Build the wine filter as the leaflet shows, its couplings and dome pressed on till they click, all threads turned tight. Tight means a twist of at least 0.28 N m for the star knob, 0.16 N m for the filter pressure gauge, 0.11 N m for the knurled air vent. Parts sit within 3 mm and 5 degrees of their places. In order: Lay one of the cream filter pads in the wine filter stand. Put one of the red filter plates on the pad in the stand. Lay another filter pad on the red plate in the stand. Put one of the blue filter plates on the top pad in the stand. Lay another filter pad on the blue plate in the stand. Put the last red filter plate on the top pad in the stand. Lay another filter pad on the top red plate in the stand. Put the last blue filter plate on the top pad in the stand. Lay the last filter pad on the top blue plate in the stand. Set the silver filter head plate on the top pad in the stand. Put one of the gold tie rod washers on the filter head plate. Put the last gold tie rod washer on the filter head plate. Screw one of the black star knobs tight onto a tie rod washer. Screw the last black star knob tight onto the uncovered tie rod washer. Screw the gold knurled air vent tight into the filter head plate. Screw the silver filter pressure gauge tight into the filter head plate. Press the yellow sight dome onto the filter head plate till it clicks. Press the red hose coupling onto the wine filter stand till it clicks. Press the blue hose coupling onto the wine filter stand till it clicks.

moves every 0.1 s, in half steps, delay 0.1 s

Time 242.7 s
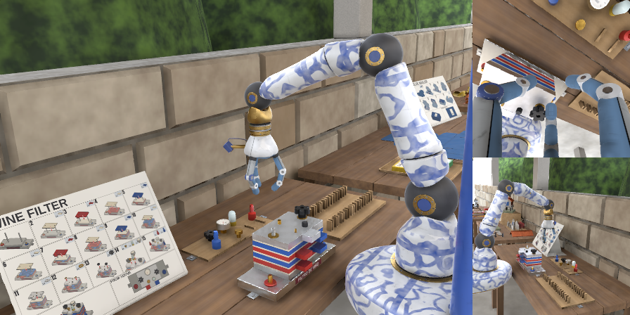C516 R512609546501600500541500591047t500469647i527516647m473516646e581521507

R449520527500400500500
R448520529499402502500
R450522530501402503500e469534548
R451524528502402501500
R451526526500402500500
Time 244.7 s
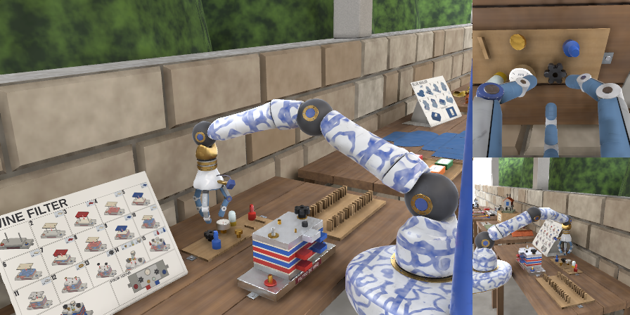C516 R477636565500600500406500467047t500469647i527516647m473516646e552559535

R500534500
R498552499500498500500
R498556499
R500548500
R500530500
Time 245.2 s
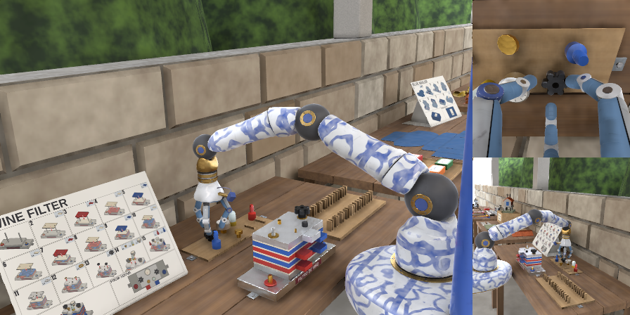C516 R477649565500600500406500467047t500469647i527516647m473516646e550563537

R500514500
hold
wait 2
R500502500
R500504500
hold
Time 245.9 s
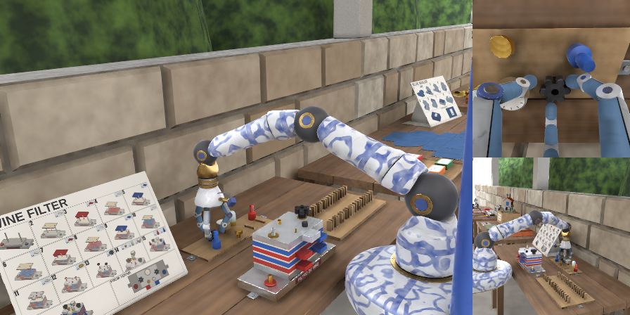C516 R477650565500600500406500467047t500469647i527516647m473516646e550564537

hold
hold
Rt500505500i495497500m504498500
Rt500511500i490494500m509495500
Rt500512500i489494500m510495500
Rt500505500i495497500m510495500
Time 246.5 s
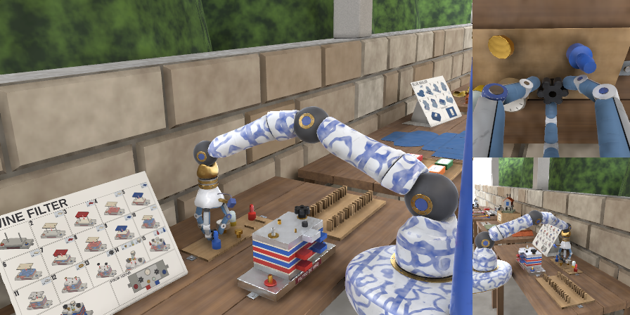C516 R477650565500600500406500467033t500477647i521512647m478513647e550564537

Rt500505497i492495496m506496497
Rt500517491i478486486m520488488
Rt500528484i466480474m532481476
Rt500531482i464479471m535480473
R500490500t500530482i465480472m534481474
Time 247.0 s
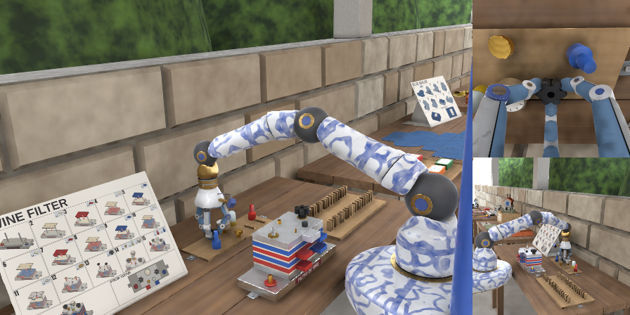C516 R477650565500600500406500467027t500479646i518511646m481511645e550564537

R500474500500498500500i466479473
R504446495500488500500t500528483e514478501
R509420488500474500500
R519404478500450500500
R529406458498424499500
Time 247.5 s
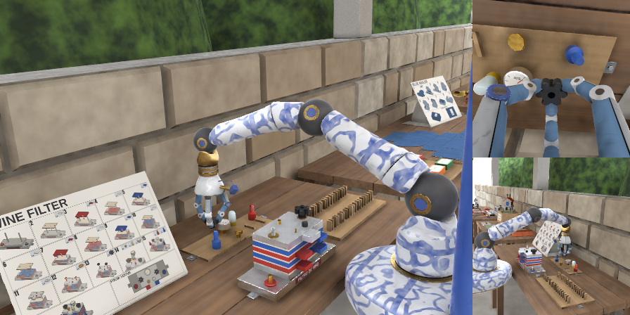C516 R478635562499600500414500449027t500479645i518511646m481511645e555556536

R541416445499406497500
R547430435501400498500
R552442426501398498500
R556450421499400497500
R558454422499400497500e565450489
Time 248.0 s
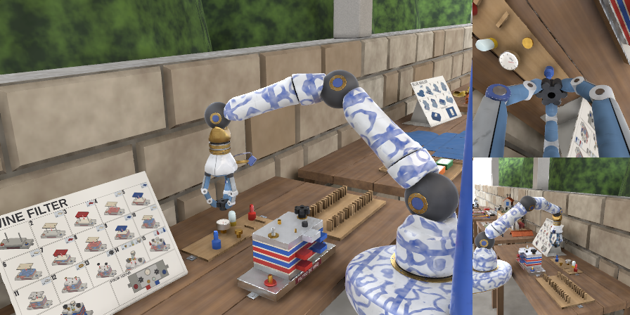C516 R491618545499600501483501401027t500479645i518511646m481511645e570538532

R559458420499400497500
R560462418499398497500
R560466416499398497500
R562472417499400497500
R566478414499400497500
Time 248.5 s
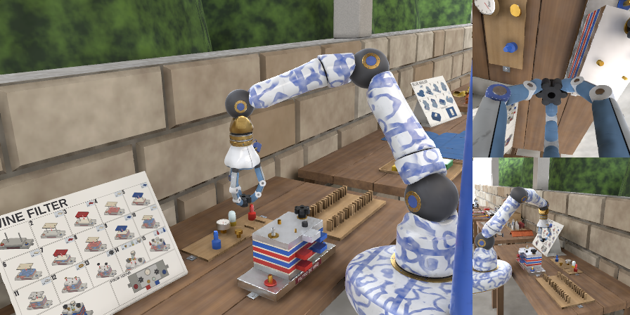C516 R506608525499600501567501425027t500479645i518511646m481511645e586527526

R563494415499410497500e552480488
R560516418499430497500e542486493
R546532436496456499500e525494497
R527536463496478499500
R510528487
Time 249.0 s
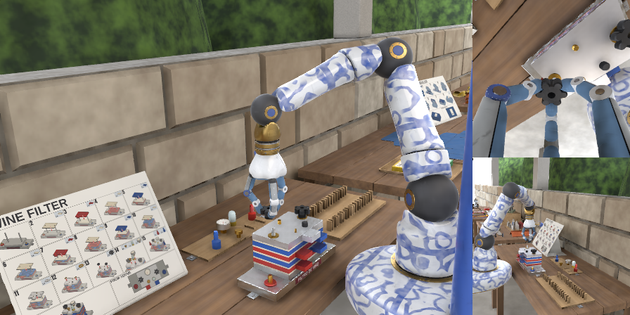C516 R519613507499600500596501471027t500479645i518511646m481511645e595523523

hold
R501504498
hold
Rt500528484i466477473m533480474
hold
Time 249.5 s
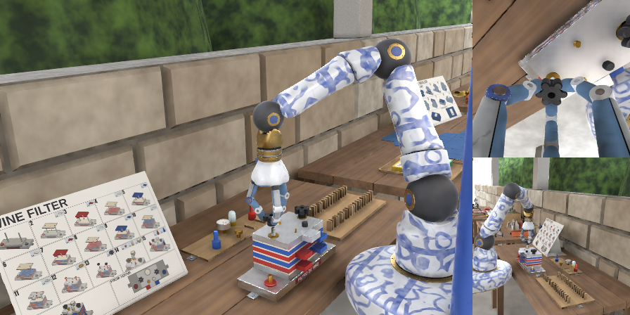C516 R520614507500600500595500470027t500479645i518511646m481511645e595524524

R503500499
R505502498
hold
hold
hold
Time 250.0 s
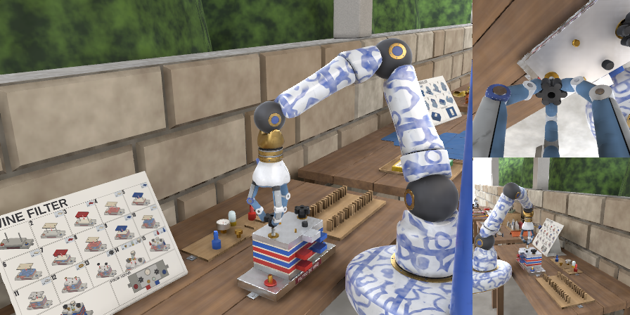C516 R520615507500600500595500470027t500479645i519511646m481511645e595524524

hold
hold
R500500500
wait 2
R500500500500490500500
R500502500500480500500
R500508500500476500500
R500514500500476500500
R500514500500476500500
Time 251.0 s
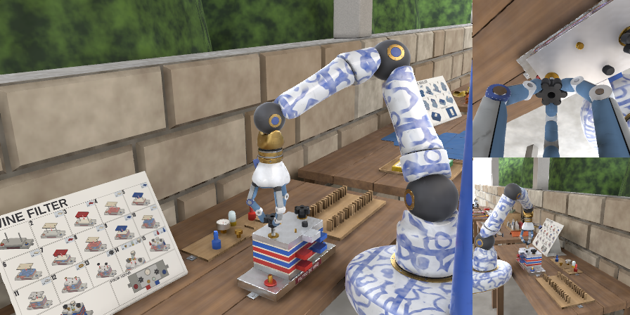C516 R520616506500600500599500485027t500479645i519511646m482511645e594525527

R500516500500476500500
R500522500500476500500i466478473m531480476
R502526501501478498500i465480473m532481476
R502526501501486498500
Rt500530483m531483479
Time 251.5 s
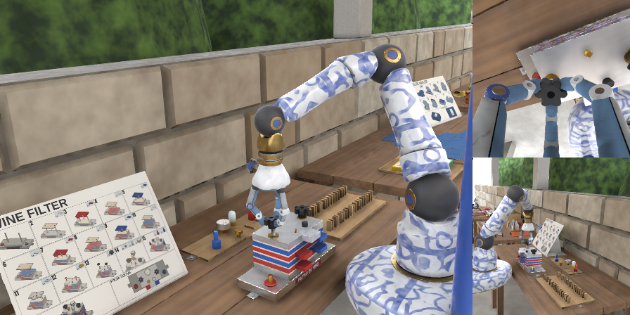C516 R520617506500600500600500503026t500477646i519509645m483510642e593527530

hold
hold
R501512503
R501504503e502506511
R501496503e504510517
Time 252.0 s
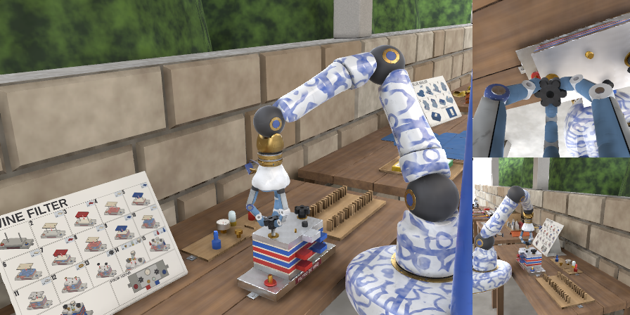C516 R520617506500600500600500505027t500478646i519509645m483510643e593528531

R501490503e504508517
R502490501e503504508
Rt500529483m533482476
R500498500
hold
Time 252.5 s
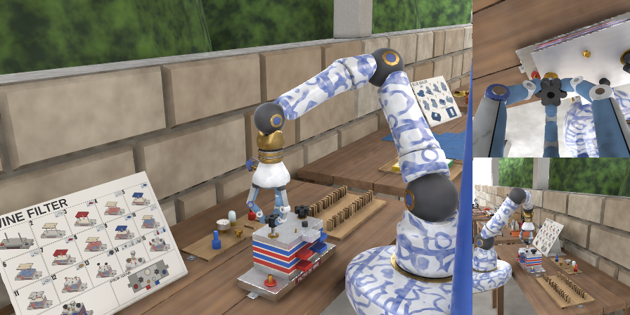C516 R520615507500600500600500504027t500478645i519510645m482510644e594529533

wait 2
R500500500500496500500
R499502502500492500500
R499506502500490500500
R500512500500492500500
R501514498500492500500t500528484i466479474m534482475e493510512
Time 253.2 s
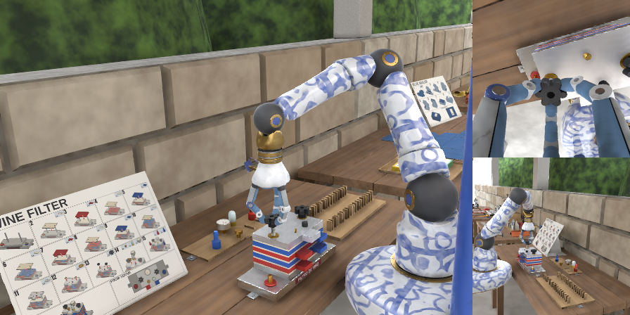C516 R520616507500600500600500510027t500478645i519510645m482510644e593530534

R500516500500490500500e492516521
R500522500500490500500e491522524
R500526500500492500500t500529484i464481474m531481478e491522524
Re492516516
R502524501501498498500
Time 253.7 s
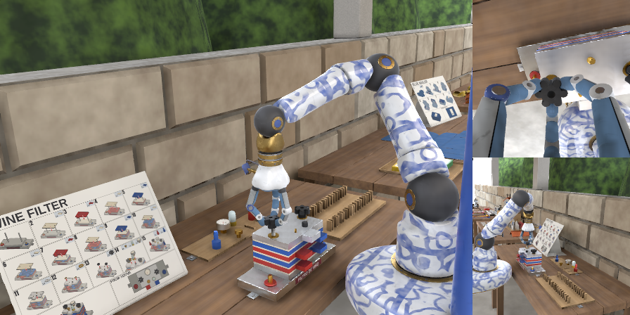C516 R520617507499600499599501517026t500478645i521509646m485511641e592534539

hold
Rt500529483i463482472m528481481
hold
R498500506t500528484m531481478
R499490504i466478473m533481476
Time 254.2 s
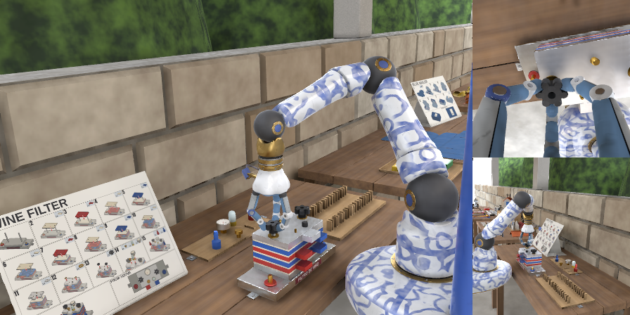C516 R520619506500600500598500517027t500479645i518511646m481511644e592534539

R499484504
R499482504
R499482504
R499482504m534481474
hold
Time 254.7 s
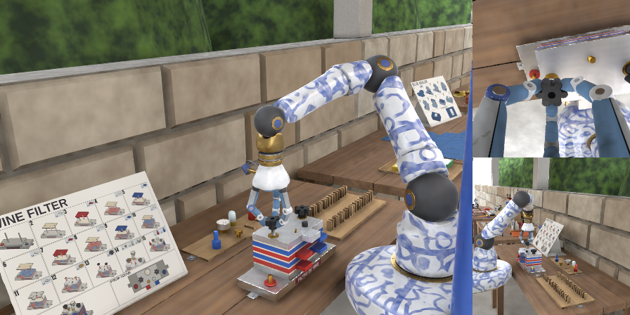C516 R520616507500600500598500517027t500479645i519510646m483512644e593533539

hold
hold
hold
R499498502
hold
hold
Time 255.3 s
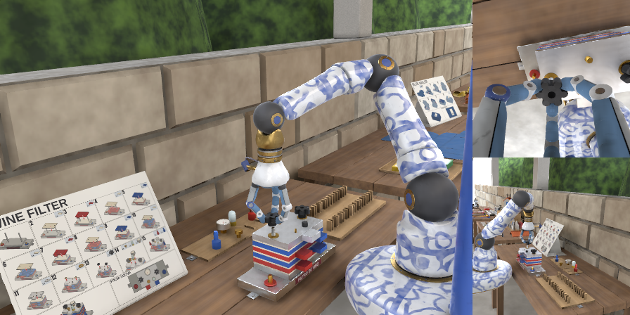C516 R520615507500600500598500517027t500479645i520510646m483512644e593533538

Ri466478474m534481474
hold
hold
R500502500
R501502498t499527485i463480473m532480473
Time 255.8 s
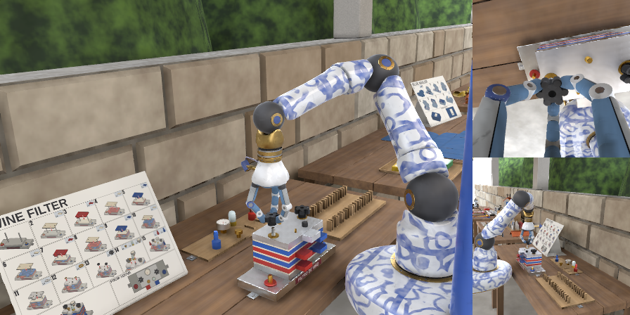C516 R520615507500600500598500517027t500479645i522508646m485513644e593533538

hold
hold
hold
R500500500500498500500e499506508
R501502498500496500500i462482473m531479473e496514516
R501508498500494500500e495518519
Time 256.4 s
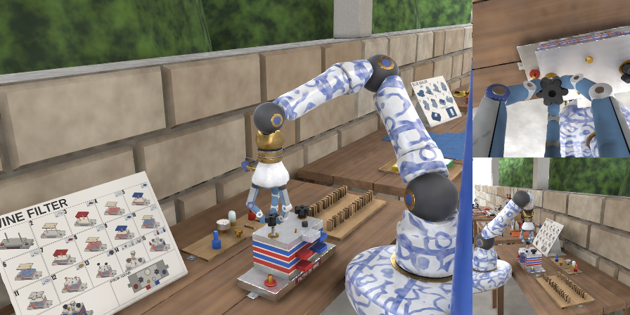C516 R520615507500600500598500519027t500479645i522508646m485513643e592535540

R500512500500494500500e493518519
R500516500500494500500e494514515
R500516500500494500500
R500520500
R500524500500496500500t500528483i461482471m527480479
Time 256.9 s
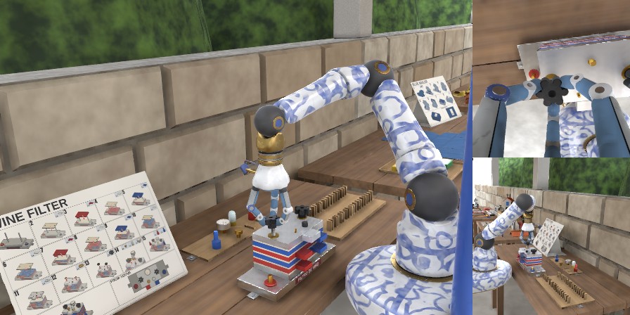C516 R520617506499600500597501523026t500479645i522508646m486512642e591537543

R502524501
Ri460484472m525481483
R502522501501498498500
hold
hold
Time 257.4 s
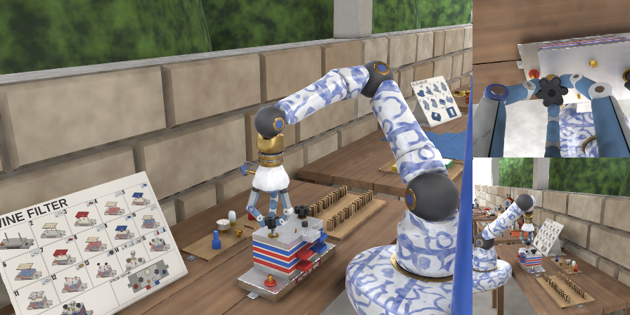C516 R520617506499600500597501525026t500478645i523507646m487512640e591538543

R502512501
R502504501
R502496501
R502488501t500529484m527480480
R500490500i463482472m529480478
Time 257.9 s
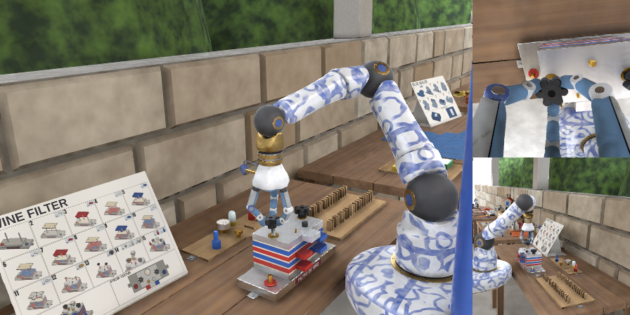C516 R520616506500600500597500525027t500479645i521509646m484512643e592537543

hold
Ri464480472m531480476
hold
hold
R499500502
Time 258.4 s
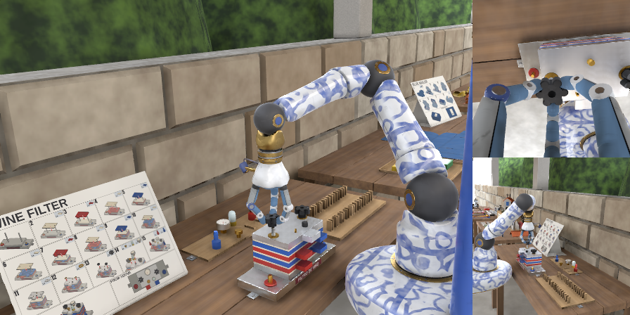C516 R520615506500600500597500525027t500479645i521509646m485512643e592537543

R501502503500498500500
R501508503500496500500
R500512500500496500500
R500514500500496500500m531481475
R500516500500496500500
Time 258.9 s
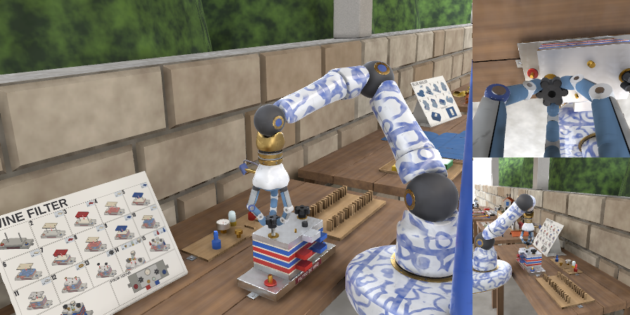C516 R520616507500600500596500527027t500479645i521509646m485512643e591538543

R500522500500496500500
R500526500500496500500i461482472m528480480
hold
R501524503
Rm525479483
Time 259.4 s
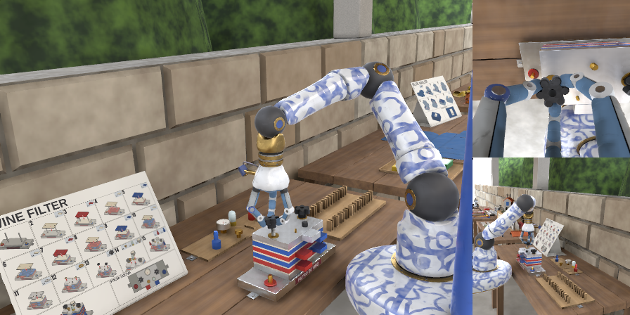C516 R520617506499600500595502530026t500479645i523507646m488513640e591538544

hold
R501522503
R501514503e495510509
R501504503e496514511
R501496503501500498500e498514512
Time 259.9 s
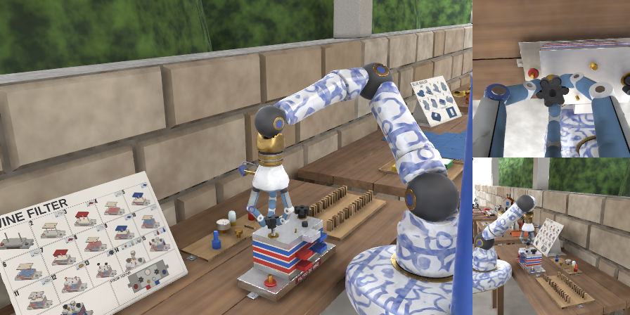C516 R520617506499600499595501530027t500479645i523507646m487513642e591540545

R501488503m526479480e498510510
R502490501i462481472m529479477e497506507
hold
hold
hold
R500498500
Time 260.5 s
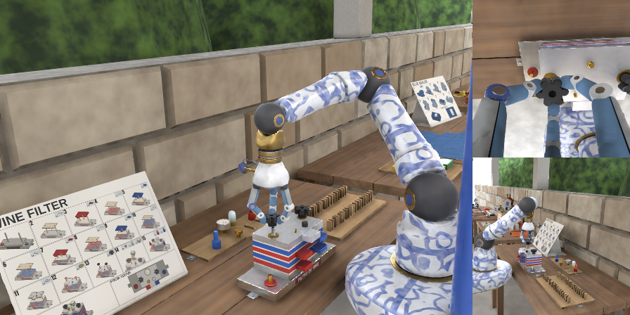C516 R520615507500600500595500530027t500479645i522509646m485513643e591541547

R498496499m530480476
hold
R500500500
hold
hold
Ri463480473m530480476
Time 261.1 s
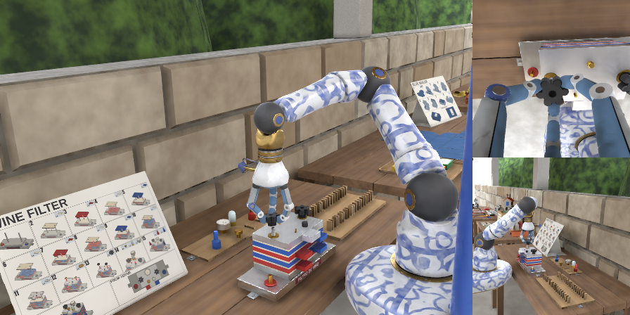C516 R520615507500600500595500530027t500479645i522508646m486513643e591541546

R501502498
hold
hold
R502500501
Rm530480475
hold
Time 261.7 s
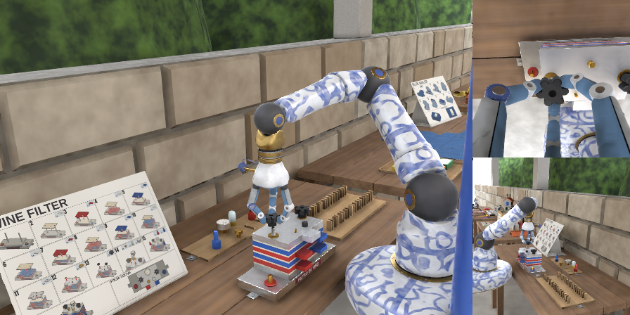C516 R520615507500600500595500530027t500479645i523508646m486513643e591541547

R500500500500498500500
R500502500
R500508500500496500500
R500512500500496500500
R500514500500496500500
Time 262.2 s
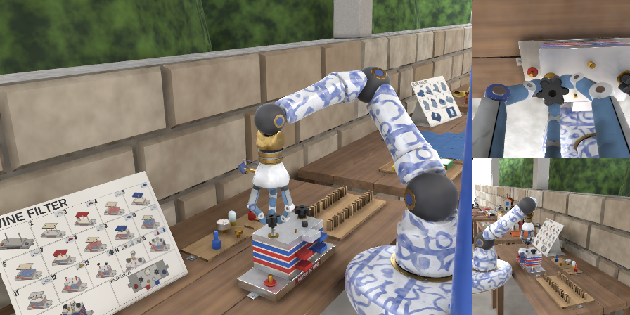C516 R520617507500600500595500533027t500479645i523507646m487513643e590542547

R500516500500496500500
R500522500500496500500
R500526500501496498500i459484472m525479481
hold
hold
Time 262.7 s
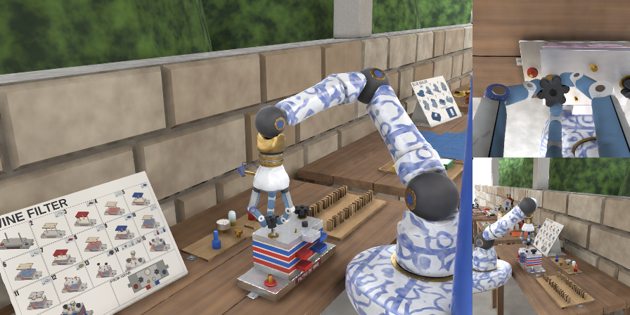C516 R520617506499600500594501535026t500480644i525506646m490514639e590542547

R502514501
R502504501
R502496501
R502490501
R502490501500500500500i460483471m526478479
